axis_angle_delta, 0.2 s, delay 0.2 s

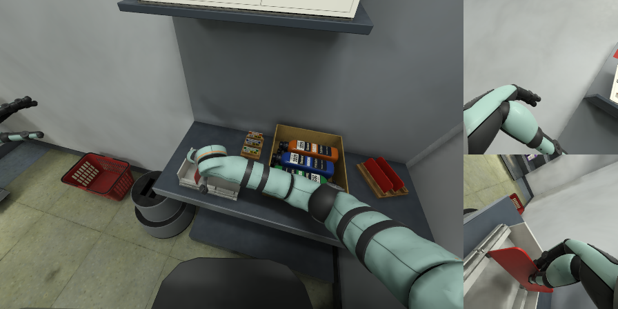R 476 118 899, 39 -15 -91, 50 86 7, 0, tips 14 33 106, 23 41 105, 4 46 105. L 387 423 1176, 60 -80 -2, -79 -58 -22, 81, tips 13 10 103, 18 -89 104, 3 -89 105. Base. Head 1 48. Camera 107 4 1420, 62 1 -79, 2 -100 0

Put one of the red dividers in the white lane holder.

right position: 0.3 -0.1 -0.5; rotation: -0.44 0.43 0.79 1.3; gripper: 0.0; thumb: 0.5 2.1 -0.8; index: -0.6 -1.0 -0.5; middle: -0.1 -0.5 -0.3
left position: 0.0 0.0 0.0; rotation: -0.67 0.73 0.16 0.1
base: 0.0 0.0 0.0
